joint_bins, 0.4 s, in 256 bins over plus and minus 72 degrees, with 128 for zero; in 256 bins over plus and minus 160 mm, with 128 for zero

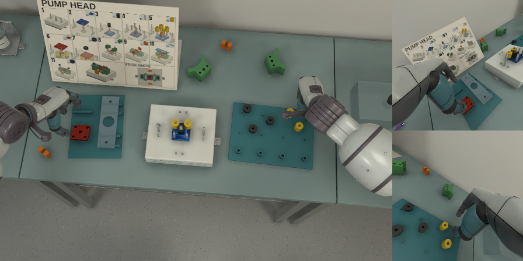R joints 143 57 -104 107 69 -65 57, 813 -269 95, 0 0 -100, 100 -3 0, 18, tips 21 31 153, 23 85 155, 9 55 93. L joints -14 99 61 110 100 -60 18, 683 413 160, -5 -20 -98, -97 24 0, 43, tips 21 -15 153, 21 -101 154, 8 -55 93. Torso joints 291. Base. Camera 250 21 1437, 32 2 -95, 8 -100 1

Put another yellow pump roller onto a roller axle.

124 127 126 130 122 131 134 39 128 128 128 128 128 128 128 128 128 128 128 128 128 128 128 128 92 128 128 128 128 128 128 128 128 128 126 128 128 128
